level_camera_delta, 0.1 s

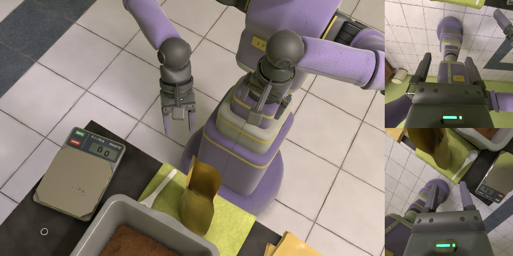R 54 901 488, 12 87 -48, -98 4 -18, 42. L 212 792 492, 0 100 0, -85 0 53, 68. Camera 1910, 8 88 48, 100 -9 0

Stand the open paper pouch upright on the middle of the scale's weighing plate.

R520507484490487501500 L500500500500500500500
